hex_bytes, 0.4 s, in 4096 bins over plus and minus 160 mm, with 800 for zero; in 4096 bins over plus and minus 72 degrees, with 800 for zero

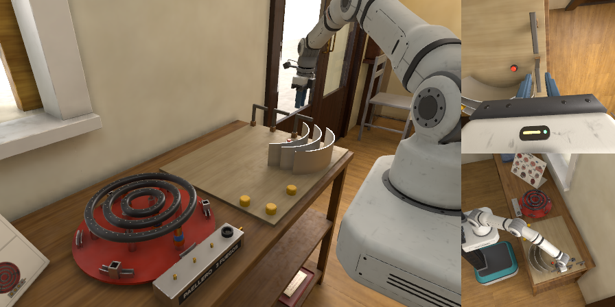R 288 370 1167, -4 100 3, 62 0 78, 28. Base. Camera 535, 0 46 89, 100 0 0

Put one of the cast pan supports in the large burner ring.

7C57F29D180080080FBFA800800800
